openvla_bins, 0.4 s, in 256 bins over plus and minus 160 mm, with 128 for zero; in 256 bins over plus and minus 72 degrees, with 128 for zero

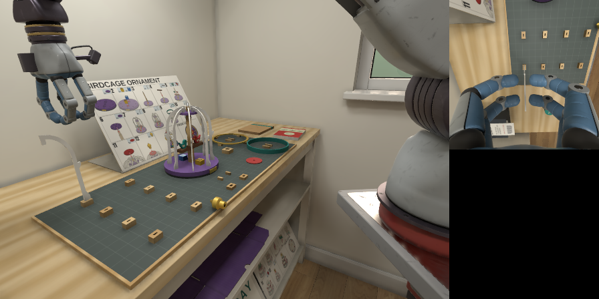R -313 -56 508, 6 93 37, 84 16 -52, 15, tips 19 -15 131, 18 15 130, -18 15 130, -18 -15 130. Base. Camera 1105, -2 -95 -33

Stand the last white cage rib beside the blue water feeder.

130 147 134 128 127 129 29 128 128 128 128 128 128 128 128 128 128 128 128 128 128 128
